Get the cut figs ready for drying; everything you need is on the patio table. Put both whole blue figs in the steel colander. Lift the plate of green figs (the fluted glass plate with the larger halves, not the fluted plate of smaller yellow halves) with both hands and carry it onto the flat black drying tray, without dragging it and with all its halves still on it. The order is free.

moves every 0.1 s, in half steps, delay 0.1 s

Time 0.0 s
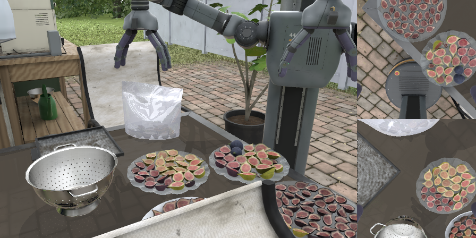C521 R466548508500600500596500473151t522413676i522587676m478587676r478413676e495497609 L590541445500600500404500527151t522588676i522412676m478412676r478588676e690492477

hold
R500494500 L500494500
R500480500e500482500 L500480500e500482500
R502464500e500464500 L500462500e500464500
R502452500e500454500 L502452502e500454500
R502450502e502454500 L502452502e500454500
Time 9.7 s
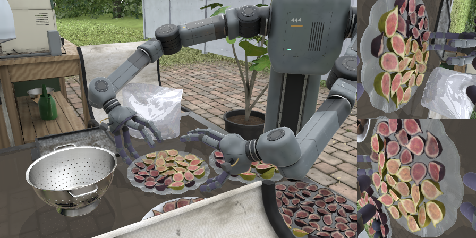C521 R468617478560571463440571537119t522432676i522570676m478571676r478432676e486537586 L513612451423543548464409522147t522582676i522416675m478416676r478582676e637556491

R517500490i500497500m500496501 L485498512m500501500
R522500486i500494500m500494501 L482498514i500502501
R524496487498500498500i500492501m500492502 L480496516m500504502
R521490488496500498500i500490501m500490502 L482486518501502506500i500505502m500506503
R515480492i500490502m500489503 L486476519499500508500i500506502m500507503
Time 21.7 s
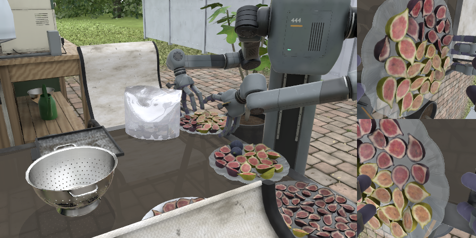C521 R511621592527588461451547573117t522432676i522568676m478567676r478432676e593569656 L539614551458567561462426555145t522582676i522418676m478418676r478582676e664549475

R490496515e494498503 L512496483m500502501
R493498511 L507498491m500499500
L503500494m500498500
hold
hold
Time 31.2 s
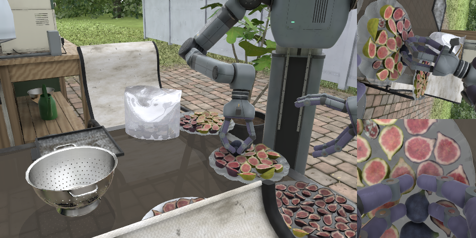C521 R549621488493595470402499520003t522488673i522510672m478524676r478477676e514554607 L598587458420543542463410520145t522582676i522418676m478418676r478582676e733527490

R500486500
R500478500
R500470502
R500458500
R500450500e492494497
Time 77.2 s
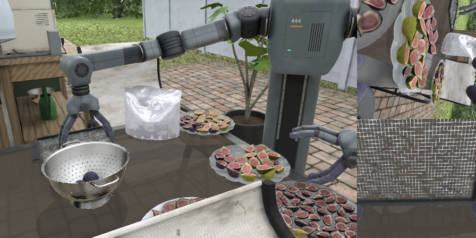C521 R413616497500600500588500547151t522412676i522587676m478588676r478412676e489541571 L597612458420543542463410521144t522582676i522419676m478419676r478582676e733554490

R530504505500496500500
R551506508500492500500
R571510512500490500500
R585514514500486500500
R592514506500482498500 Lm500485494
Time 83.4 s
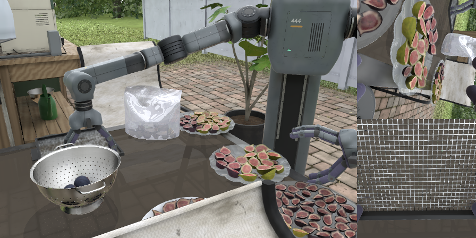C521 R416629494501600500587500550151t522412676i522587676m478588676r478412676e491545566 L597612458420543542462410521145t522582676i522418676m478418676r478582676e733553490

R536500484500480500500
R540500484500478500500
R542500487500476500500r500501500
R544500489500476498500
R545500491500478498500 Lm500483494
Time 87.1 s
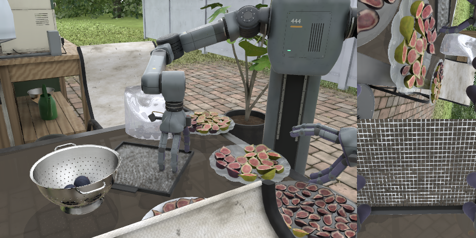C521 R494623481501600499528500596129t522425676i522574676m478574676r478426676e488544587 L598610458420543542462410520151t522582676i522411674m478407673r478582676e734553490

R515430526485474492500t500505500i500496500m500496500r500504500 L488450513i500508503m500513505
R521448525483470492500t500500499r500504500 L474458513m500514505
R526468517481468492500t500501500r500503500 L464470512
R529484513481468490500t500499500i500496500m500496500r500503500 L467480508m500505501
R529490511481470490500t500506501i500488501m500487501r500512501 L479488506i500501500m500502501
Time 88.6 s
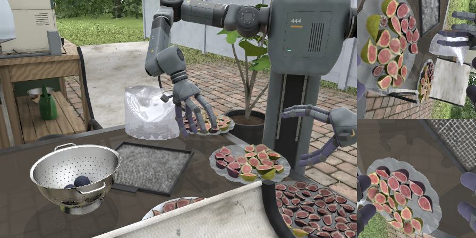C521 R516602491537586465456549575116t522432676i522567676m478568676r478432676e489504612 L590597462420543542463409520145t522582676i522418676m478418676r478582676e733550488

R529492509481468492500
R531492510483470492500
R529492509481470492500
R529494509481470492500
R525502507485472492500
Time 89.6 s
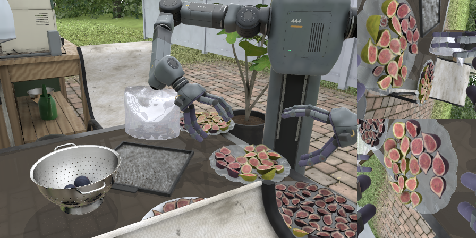C521 R529602495562571466438571534116t522432676i522567676m478568676r478432676e489509613 L590597462420543542463410520145t522582676i522418676m478418676r478582676e733550488

hold
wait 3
R500498500
hold
hold
hold
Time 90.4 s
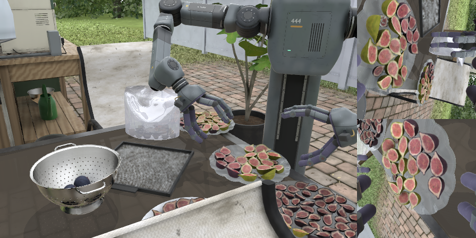C521 R529603495562571466438571534116t522432676i522567676m478568676r478432676e489509613 L590597462420543542463410520145t522582676i522418676m478418676r478582676e733550488

R502506500 L498504500
R504512500 L496512500502500500500
R506522497 L496524502e492504497
R509532493 L494532501
R511540491 L494538501
R513540491 L492540501
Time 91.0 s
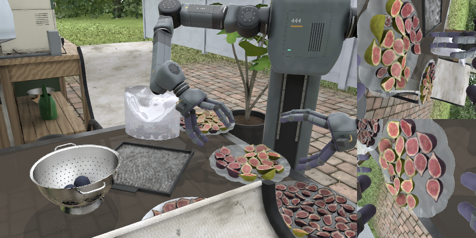C521 R530607494562571466438571534116t522432676i522567676m478568676r478432676e488512611 L589601462420542543463409520145t522582676i522418676m478418676r478582676e732551488

R513532493 L492532503
R513524493 L491524505
R511520493 L489520507
R513516493 L487516507
R513512493 L487512507
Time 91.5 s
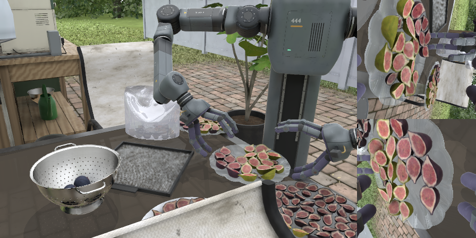C521 R534616492562571466438571534116t522432676i522567676m478568676r478432676e487518607 L587610463420542542463409519145t522582676i522418676m478418676r478582676e729555488

R515506492 L487508507
R515502492 L485504508
R515500492 L485500508
R515498492 L485498508
R517496492m500499500 L481498510
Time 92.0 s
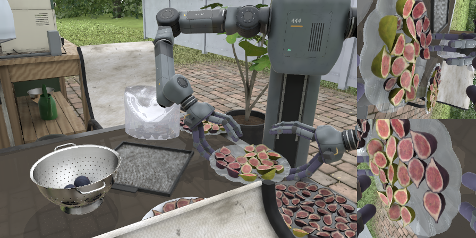C521 R537618490562571466438571534118t522432676i522569676m478569676r478432676e486521606 L583612465420542542462409519146t522582676i522417676m478417676r478582676e726556487

R519496490m500497500 L478496514i500502501m500503501
R521496490498500498500i500495501m500494501 L478496516500500504500i500504501
R521490494494500499500i500492501m500492501 L482490514497500506500i500505502m500506502
R518484498492500501500i500491501m500491502 L488482515495500508500i500506502
R514474498492500501500i500490501m500489502 L492472513495500509500i500508503m500507502
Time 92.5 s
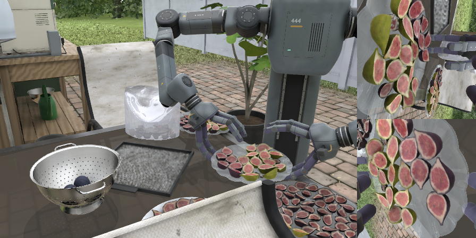C521 R540617488561572466437570534123t522432676i522574675m478574675r478432676e486522605 L580611467420544541461410521149t522582676i522414674m478414675r478582676e725556486

R514466500492498499500i500488502m500488502 L492466513495500508500i500509503m500509503
R514462498494498499500i500486502m500486502 L491462511497502506500i500510503m500510503
R512460497496500500500i500485502m500485502 L489460509i500511503m500511503
R510468497i500486502m500486502 L493466507i500511503e502490496
R508478499i500488502m500488502 L495476508500500504500i500510503m500510503e502490496
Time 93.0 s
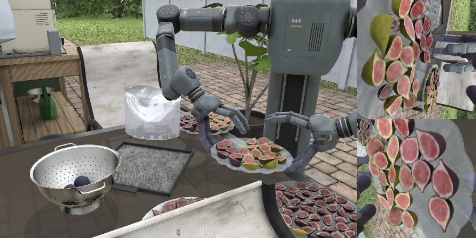C521 R542610488559571462435570531119t522432676i522570675m478570675r478432676e487517608 L579604468419543539464410525147t522582676i522416675m478416675r478582676e727554486

R508486499 L495484506i500508503m500508503
Ri500492501m500492501 L495490506
Ri500494501m500493501
Rm500494501 Li500508503m500508503
R506496499i500495501m500495501 L493494505
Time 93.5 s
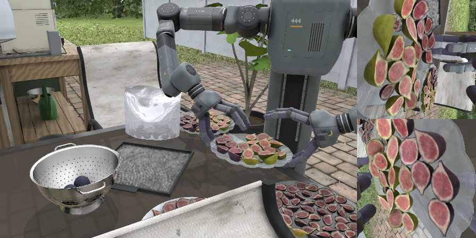C521 R542607488559571462435570530114t522432676i522565676m478565676r478432676e487516608 L579602469419543539464410525144t522582676i522419676m478418676r478582676e728552486

R502496498i500496501 L489494505
R496496500m500496501 L485494506
R486496498498498500500i500496501 L475492507i500507502
R476496497498496500500i500496501 L465492508502498502500
R464496498m500496501 L454494511m500507502
R456496499500496498500 L444494512500498504500i500506502
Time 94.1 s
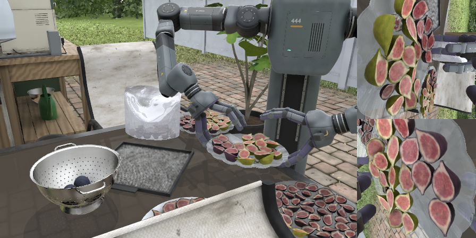C521 R538607488560571462435570529116t522432676i522567676m478567676r478432676e487515609 L575602469418543539464410525144t522582676i522419676m478419676r478582676e725553485

R444496498500494498500i500495501 L434494511500496504500
R434496497498494500500 L426494510500494502500m500506502
R428496496498494500500 L420492511500494502500i500506502
R426496498500494500500 L418492513500494502500
R426496498500494500500 L418494513500494502500e436504481
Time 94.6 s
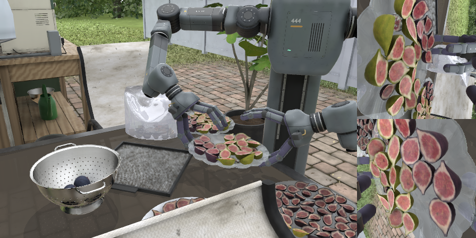C521 R521608488562571465434571526117t522432676i522569676m478568676r478432676e487516608 L558602470417543535463410523144t522582676i522419676m478419676r478582676e713556480

R426496496500494500500 L416494511500494502500e434502482
R426496496500494500500i500494500 L416492511500494504500i500506501e433504486
R424496495498494500500 L418494513500494504500m500506502
R426496496498494500500m500494501 L418492513500494502500
R426496498500494500500 L418492511500494502500i500505501
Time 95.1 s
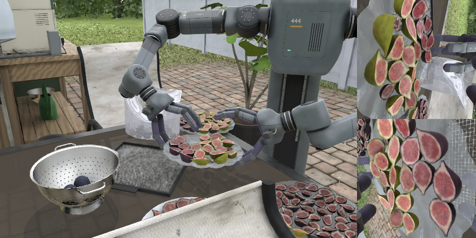C521 R499608488563571468433571523117t522432676i522568676m478569676r478432676e486522604 L537603472415543531462410522144t522582676i522419676m478418676r478582676e696557476

R426496498500494500500i500495501 L416492511500494502500
R426496496500492500500 L416492511500494502500i500504502
R424494495 L418492511500492502500
R424496495500494500500m500493501 L418492511500492502500m500506502
R426496496498494502500 L420492511500494504500
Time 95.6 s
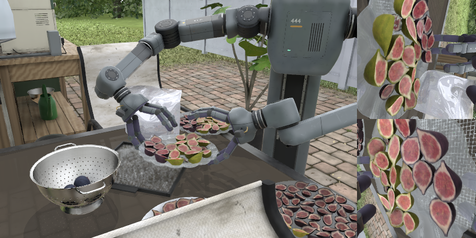C521 R477608488565570472432571520117t522432676i522568675m478569676r478432676e486533595 L516603474414543527461410519145t522582676i522418676m478418676r478582676e677557476

R430496494498494502500 L422492511500494504500m500506501
R440496497500494500500 L430494510500494502500
R448498496 L439496509
R456502497500498502500i500495502 L447498508500498502500m500506502
R462506498500498502500 L453502507m500506502
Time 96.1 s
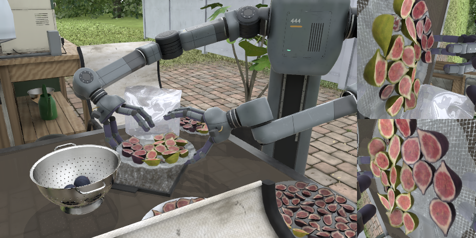C521 R458609488567570474432571517117t522432676i522568676m478568676r478432676e488542579 L498604476413543523460410518145t522582676i522418676m478418675r478582676e659558480

R468508498 L459504505500498502500i500506501
R474508497 L463506506
R484510498i500493501 L473508505
R494512497 L485510506
R502510496 L493506505
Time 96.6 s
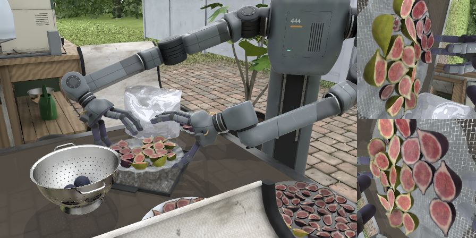C521 R449613488567570475431571516118t522432676i522569676m478568676r478432676e492545562 L488607476413543522460410517145t522582676i522418675m478418675r478582676e648560486

R504506496 L496502504
L496496504i500506502m500506503
hold
Ri500493500 Lm500507503
R506494499
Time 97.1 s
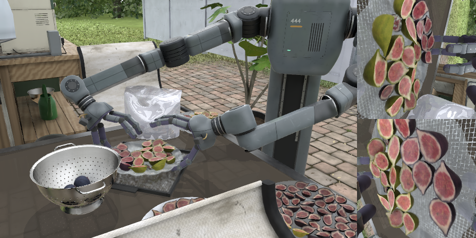C521 R448616488566571475431571516117t522432676i522568676m478568676r478432676e494546557 L487610476413543522460410517145t522582676i522418675m478417676r478582676e647561488

Li500506503
Lm500509502
hold
hold
Ri500495501
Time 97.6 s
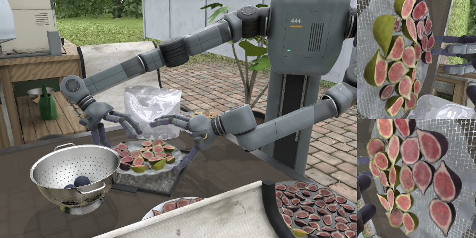C521 R448616488566571475431570517116t522432676i522568675m478568676r478432676e493546558 L487610476413543522460410517145t522582676i522418676m478418676r478582676e647561488

hold
R507494495500498502500 L496490504500500500500
R507496495502498504500i500495502 L494492503500500498500i500506501
R505496494505500507500 L494492503501500494500
R505496494507500511500 L491492505503500488500i500506501
R505498494509500513500i500494501 L490492503502500484500m500506502
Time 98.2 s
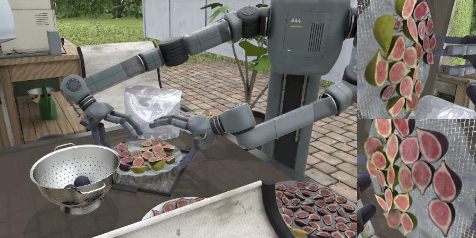C521 R448616488564573477429568518118t522432676i522569676m478568676r478432676e493545560 L487610476414546521457412517144t522582676i522419676m478419676r478582676e646559487

R505498494510500515500 L492494501500500482500
R503498494510500517500m500495500 L492494499500500480500m500505502
R502498498508500517500m500496500 L494496497500500480500i500504501
R502498500506500517500 L498494502498500482500i500503501m500503502
R498498502504500517500i500497500m500499500 L500494502496500483500
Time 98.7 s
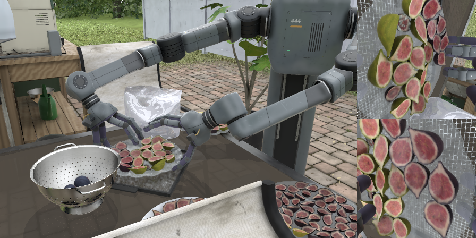C521 R448618487554583484421556524115t522432676i522566677m478565676r478432676e490542568 L485611476423560522442420516142t522582676i522421676m478421677r478582676e637549487

R498496502503500512500i500498500 L502496498495500487500i500502501m500502501
R496496502501500510500i500499499m500501500 L506496497495500491500i500502501m500502500
R494494501 L510496497497500494500i500501501m500502500
R492492503i500499499m500501500 L512494499i500501500m500502500
R492494503i500498500 L512496499m500502500
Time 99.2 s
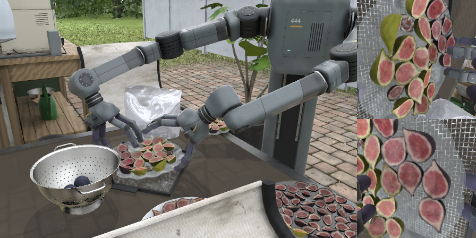C521 R447619487546588486416548525116t522432676i522567676m478567676r478432676e488540572 L486612475429567520435426518144t522582676i522419676m478420677r478582676e634543487

R491498505502500502500i500501500m500501500 L512496497m500502500
R489500505i500502500 L512498497e509486489
R489500505i500502500 L510498497m500502500e509488491
R492498503 L511496495
R488498503 L514496500
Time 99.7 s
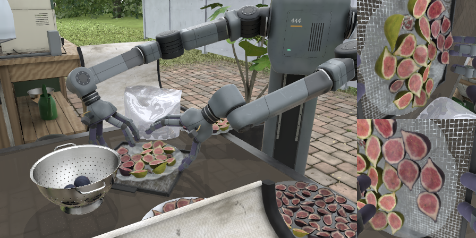C521 R444618488545588487416547525116t522432676i522567676m478568676r478432676e488540570 L489611475429568520435427519144t522582676i522419676m478418676r478582676e637541485

R481496504i500501500 L521498496i500499500m500499500
R479496506 L523498495
R483496506 L519496494i500498500
R491498505 L512496497m500499500
R496498504
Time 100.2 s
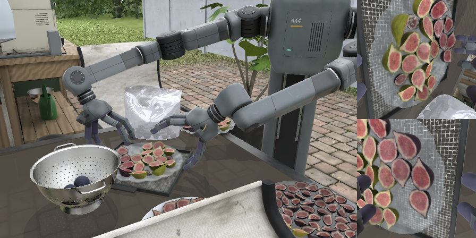C521 R439617489545588487416547525117t522432676i522568676m478568676r478432676e490540565 L494611474429568520435427519144t522582676i522419676m478419676r478582676e641540481

hold
hold
hold
R500488502t500493500i500507500m500508500r500493500 L508490499
R500474504t500488500i500516500m500516500r500484500 L517480496
R497450508t500483500i500518500m500518500r500482500 L529462491
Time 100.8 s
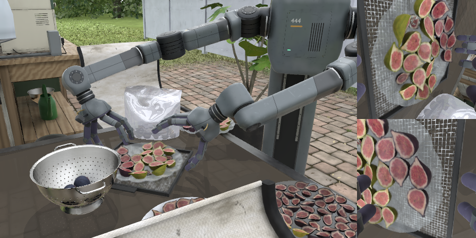C521 R439617490545588487415547525120t522430676i522569676m478569676r478431676e490540565 L495610473430568520435427519145t522582676i522418676m478418676r478582676e643539480

R497432510500502500500 L543450491
R505422511502506500500t500493500i500505500r500495500 L563448497502504502500
R515424510504512502500t500497500m500501500 L580456509504510502500
R532450506506522503500t500499500 L590472522506514505500
R548478501509530505500 L597486533505518507500
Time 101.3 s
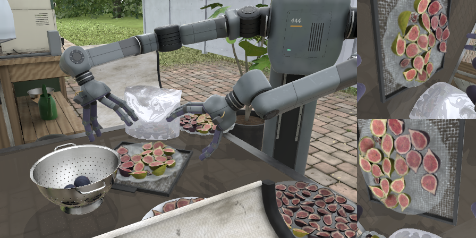C521 R439600492543589486416546530151t522412676i522588676m478587676r478412676e486533576 L508598473429567522436426520145t522582676i522418676m478418676r478582676e658531472

R557496498511534505500 L598496537505520507500
R559496495510534503500 L598494537507522507500e593518492
R559498495510534503500 L600496537507522507500e597522501
R557498496509536505500 L600494539507520507500
R557498496509536505500 L596494543507522507500
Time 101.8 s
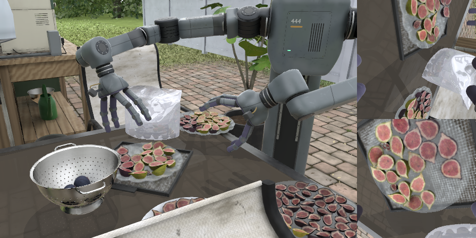C521 R453597491534593483428537558151t522412676i522588676m478587676r478412676e485526593 L535595482430561537445421527145t522582676i522418676m478418676r478582676e685535468

R557498496509534505500 L591496550507524507500
R557498496509534505500 L575496567507526509500
R557498494510534503500 L555496583509528509500
R557500490510534503500 L526496595509528509500e507526509
R558502486511534505500 L499496600509526509500e480524502
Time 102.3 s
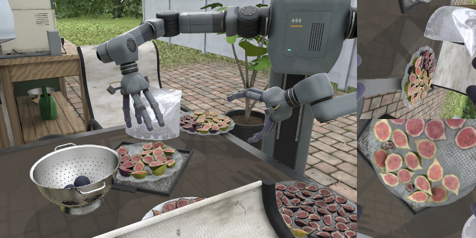C521 R467596490523596482447528580151t522412676i522588676m478587676r478412676e486521602 L556594496434555552456416532145t522582676i522418676m478418676r478582676e705542472

R561506481511534505500 L480498602507526509500
R563508477511534505500 L473498600507524509500
R565508473511534505500 L474496588507520507500
R568510469509534505500 L480498574506516505500
R568510467509534505500e497520455 L484498553504512504500
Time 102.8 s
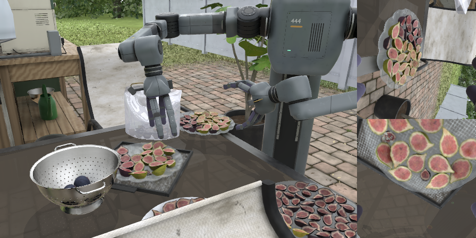C521 R485598484513598487478516596151t522412676i522588676m478587676r478412676e485523598 L554592526446545571472411534145t522582676i522418676m478418676r478582676e695549473

R568512467511534505500e498518447 L490498533502508504500
R568512465511534507500 L496498514
R570514466511534507500
R568516465511534505500
R562520469509532505500
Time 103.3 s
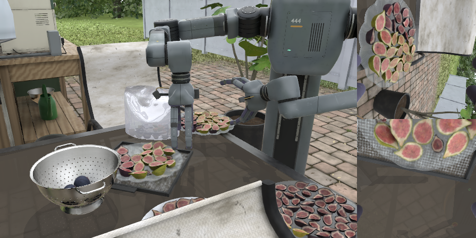C521 R501601476504600493507506600151t522412676i522588676m478587676r478412676e485529584 L551592534449542575476409535145t522582676i522418676m478418676r478582676e690552473

R545538477508526505500
R528556487504516502500
R511566495502506500500
R500564500500502500500
R498550502
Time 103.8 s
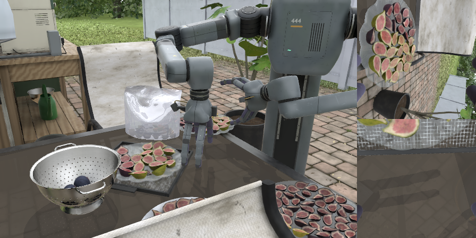C521 R514614470500600500530500596151t522412676i522588676m478587676r478412676e487536572 L551592534449542575476409535145t522582676i522418676m478418676r478582676e690552473

R498532502
hold
R500504500
hold
hold
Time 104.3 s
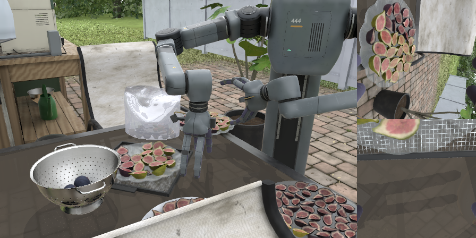C521 R513622470500600500530500595151t522412676i522588676m478587676r478412676e488538572 L551592534449542575476409535145t522582676i522418676m478418676r478582676e690552473

R500502500
R500508500 L500500500
R502520502
R502528502
R500528502500498500500
R496524504
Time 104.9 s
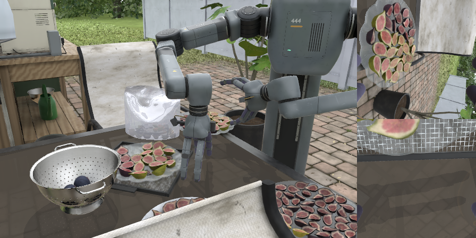C521 R513626470500600500530500595151t522412676i522588676m478587676r478412676e488539571 L551592534449542575476409535145t522582676i522418676m478418676r478582676e690552473

R489516505
R483506506
R481500506
R481498508
R479498510
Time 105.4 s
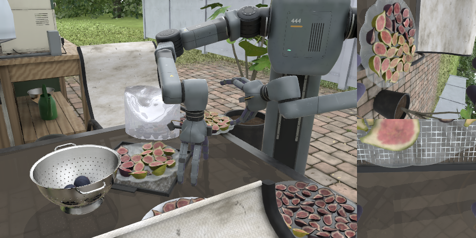C521 R510629472500600500529500596151t522412676i522588676m478587676r478412676e488540573 L551592534449542575476409535145t522582676i522418676m478418676r478582676e690552473

R472500513
R468500515
R466500516
R462500518t501501500
R457500521
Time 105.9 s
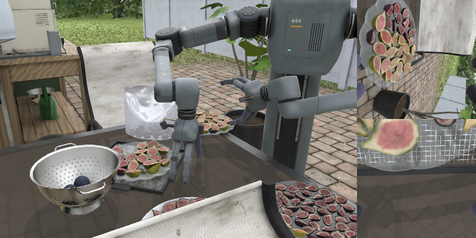C521 R504629475500600500529500596151t521412676i522588676m478587676r478412676e487538576 L551592534449542575476409535145t522582676i522418676m478418676r478582676e690552473

R453500521
R451498521
R450498518
R450500518500504500500
R450500517t502500500
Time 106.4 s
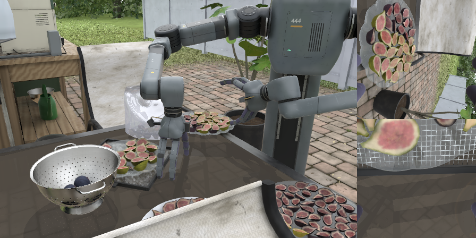C521 R492629480500600500528500596151t522413676i522588676m478587676r478412676e486535582 L551592534449542575476409535145t522582676i522418676m478418676r478582676e690552473

R450500515500506502500
R449500510500508502500
R447498506500510500500
R449498504500510500500
R449500502500512502500
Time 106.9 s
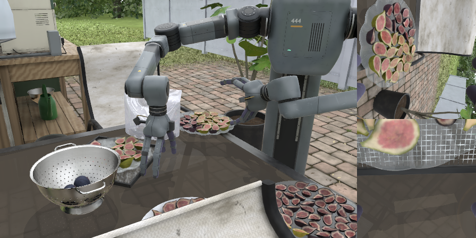C521 R479629483501600500533500594151t523412676i522588676m478587676r478412676e486534585 L551592534449542575476409535145t522582676i522418676m478418676r478582676e690552473

R450500500500512502500
R448498498500514502500
R448498498500516500500
R448500498500516500500
R450500496500516502500t500501500
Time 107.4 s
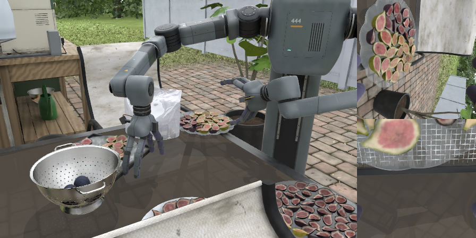C521 R466629483501600500543500590151t523413676i522588676m478587676r478412676e486535583 L551592534449542575476409535145t522582676i522418676m478418676r478582676e690552473

R452500497500516502500
R452500499500516500500
R450500500500518500500t501499500
R449500502500518502500
R451500505500518502500t501499500e501498488
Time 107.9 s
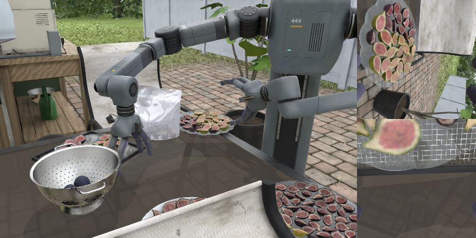C521 R453629482501600500555500583151t522413676i522588676m478587676r478412676e486537579 L551592534449542575476409535145t522582676i522418676m478418676r478582676e690552473

R451500505500518502500t501499500e502496486
R451500505500518502500
R453500505500520500500
R455500507500518500500
R461500508500516502500t501500499
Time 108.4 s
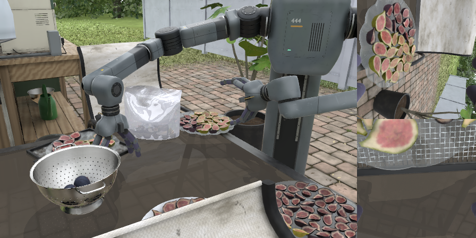C521 R440629483501600500568500574151t522412676i522588676m478587676r478412676e487537574 L551592534449542575476409535145t522582676i522418676m478418676r478582676e690552473

R469500509500514502500
R477500505500510500500
R486498502500506500500
Rt502500500
Rt502499500
